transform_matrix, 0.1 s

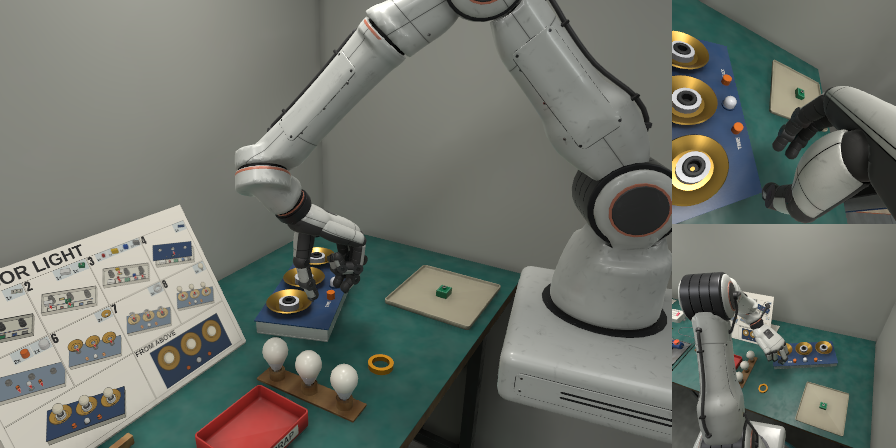R 528 0 116, -1 1 -100, -50 -86 -1, 46, tips 21 33 176, 34 100 178, 9 100 177, -14 57 94, -30 55 84. Base. Camera 151 775 594, 39 -84 -37, -91 -41 -1
matrix: 0.864 -0.503 -0.006 0.528 -0.503 -0.864 0.010 0.000 -0.010 -0.006 -1.000 0.116; gripper: 0.046; thumb: 0.021 0.033 0.176; index: 0.034 0.100 0.178; middle: 0.009 0.100 0.177; ring: -0.014 0.057 0.094; little: -0.030 0.055 0.084
base: 0.000 0.000 0.000

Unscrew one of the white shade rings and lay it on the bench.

matrix: 0.781 -0.625 -0.006 0.555 -0.625 -0.781 -0.002 -0.044 -0.004 0.006 -1.000 0.115; thumb: 0.022 0.032 0.176; little: -0.030 0.055 0.085
